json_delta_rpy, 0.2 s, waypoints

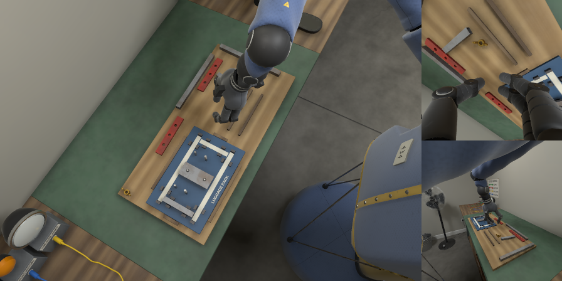R 637 -117 102, 34 -1 -94, -50 84 -19, 28, tips 0 -26 177, 15 24 178, -15 25 178. Base. Camera 470 321 992, 16 -33 -93, -95 -32 -5

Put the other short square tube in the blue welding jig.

{"arm": {"position": {"x": -4.0, "y": -55.1, "z": -5.1}, "rotation": {"roll": 9.1, "pitch": -2.1, "yaw": -22.5}, "thumb": {"thumb_x": 0.0, "thumb_y": 0.6, "thumb_z": -0.1}, "index": {"index_x": 0.0, "index_y": 0.1, "index_z": -0.1}, "middle": {"middle_x": 0.0, "middle_y": 0.4, "middle_z": 0.0}}}
